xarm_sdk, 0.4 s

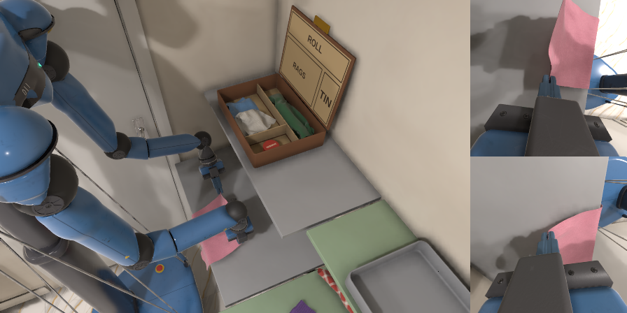R 463 -137 86, 5 7 -100, -100 1 -5, 2. L 464 96 95, 5 -56 -83, -100 -3 -4, 2. Base. Camera 303 -669 1196, 20 63 -75, 93 -36 -5
right.set_servo_cartesian([463.4, -137.3, 86.4, -177.4, 4.2, -90.5])
right.set_gripper_position(16)
left.set_servo_cartesian([463.7, 95.9, 95.0, -177.4, -34.3, -89.9])
left.set_gripper_position(17)
base.move(0.0, 0.0, 0.0)

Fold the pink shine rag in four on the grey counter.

right.set_servo_cartesian([479.8, -137.4, 75.4, -176.1, 4.2, -90.3])
right.set_gripper_position(2)
left.set_servo_cartesian([480.0, 95.9, 83.8, -176.2, -34.3, -90.0])
left.set_gripper_position(51)
base.move(-0.1, -0.1, 0.0)
